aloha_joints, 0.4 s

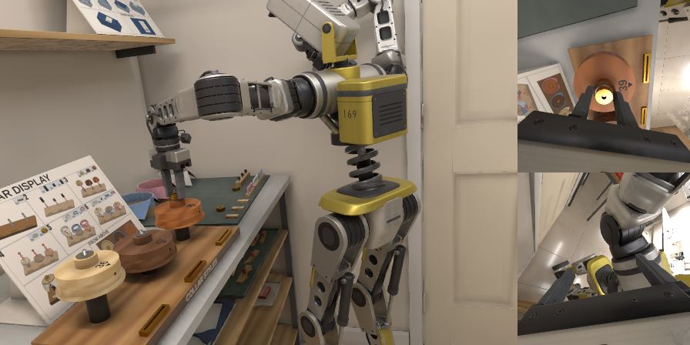R joints 163 20 -139 117 -4 108 144, 176 -161 393, -72 -24 -65, -69 19 70, 110. L joints 74 124 -82 126 94 -81 110, 193 492 159, 0 1 -100, -95 -30 0, 38. Torso joints 455. Base. Camera -804 872 467, 81 -53 -26, -57 -82 -11
[1.289, 2.160, -1.424, 2.191, 1.638, -1.407, 1.913, 0.34, 2.836, 0.350, -2.431, 2.050, -0.068, 1.885, 2.515, 1.00, 0.455, 0.000, 0.000, 0.000]

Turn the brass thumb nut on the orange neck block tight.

[1.238, 2.163, -1.394, 2.189, 1.657, -1.383, 2.807, 0.34, 2.836, 0.349, -2.431, 2.048, -0.068, 1.888, 2.515, 1.00, 0.454, 0.000, 0.000, 0.000]
